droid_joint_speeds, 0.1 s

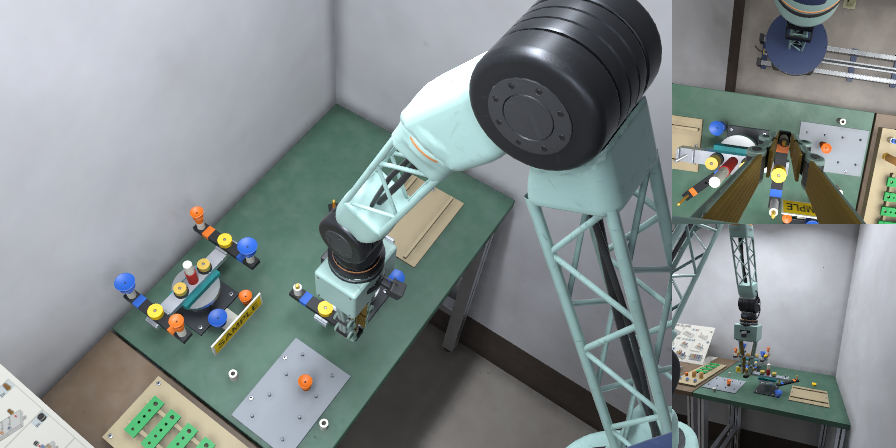R joints 2 25 134 0 20 -2, 558 -16 138, 1 0 -100, -1 100 0, 24. Torso joints 150. Base. Camera 240 432 1312, 34 -43 -84, -80 -60 -1

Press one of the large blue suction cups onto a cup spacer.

[0.18, -0.18, -0.12, 0.01, 0.31, -0.19, 0.69, 0.000, 0.000, 0.000, 0.00]
